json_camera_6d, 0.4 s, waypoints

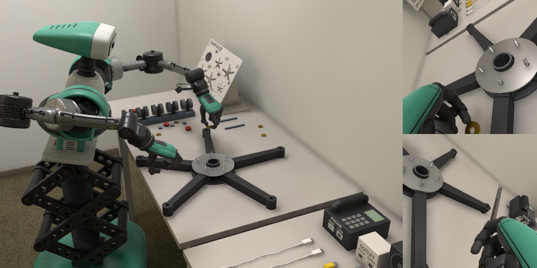R -113 123 1440, 3 89 46, 93 -19 32, 17, tips 16 24 106, 17 69 108, 6 44 75, -10 40 67, -19 34 62. L 35 -26 1873, 3 89 46, -65 -34 69, 9, tips 18 -30 107, 18 -62 109, 7 -45 64, -10 -41 57, -22 -41 52. Base. Camera 954, -3 -89 -46
{"right": {"position": [-0.113, 0.123, 1.440], "rotation": [-0.371, -0.415, 0.831, 0.928, -0.194, 0.317], "gripper": 0.017, "thumb": [0.016, 0.024, 0.106], "index": [0.017, 0.069, 0.108], "middle": [0.006, 0.044, 0.075], "ring": [-0.010, 0.040, 0.067], "little": [-0.019, 0.034, 0.062]}, "left": {"position": [0.035, -0.026, 1.873], "rotation": [-0.763, 0.319, -0.562, -0.646, -0.335, 0.686], "gripper": 0.009, "thumb": [0.018, -0.030, 0.107], "index": [0.018, -0.062, 0.109], "middle": [0.007, -0.045, 0.064], "ring": [-0.010, -0.041, 0.057], "little": [-0.022, -0.041, 0.052]}, "base": [0.000, 0.000, 0.000]}

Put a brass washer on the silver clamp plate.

{"right": {"position": [-0.113, 0.123, 1.440], "rotation": [-0.371, -0.415, 0.831, 0.928, -0.195, 0.317], "gripper": 0.017, "thumb": [0.017, 0.024, 0.106], "index": [0.017, 0.069, 0.108], "middle": [0.006, 0.043, 0.074], "ring": [-0.010, 0.040, 0.066], "little": [-0.019, 0.034, 0.062]}, "left": {"position": [0.046, 0.026, 1.792], "rotation": [-0.652, 0.370, -0.662, -0.757, -0.271, 0.594], "gripper": 0.000, "thumb": [0.017, -0.033, 0.105], "index": [0.019, -0.055, 0.106], "middle": [0.007, -0.045, 0.064], "ring": [-0.011, -0.042, 0.057], "little": [-0.021, -0.040, 0.052]}, "base": [0.000, 0.000, -0.001]}
